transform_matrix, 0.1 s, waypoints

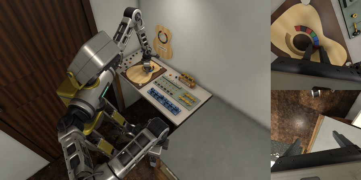R 428 -183 221, 0 0 -100, 0 100 0, 110. L 188 507 19, 0 0 -100, 22 -97 0, 25. Base. Camera 476 -446 950, -26 60 -76, 95 31 -8
right matrix: -1.000 0.001 0.000 0.428 0.001 1.000 0.000 -0.183 0.000 0.000 -1.000 0.221; gripper: 0.110
left matrix: 0.974 0.225 -0.002 0.188 0.225 -0.974 -0.002 0.507 -0.002 0.001 -1.000 0.019; gripper: 0.025
base: 0.000 0.000 0.000

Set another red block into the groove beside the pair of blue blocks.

left matrix: 0.974 0.225 -0.004 0.188 0.225 -0.974 -0.005 0.507 -0.005 0.004 -1.000 0.019
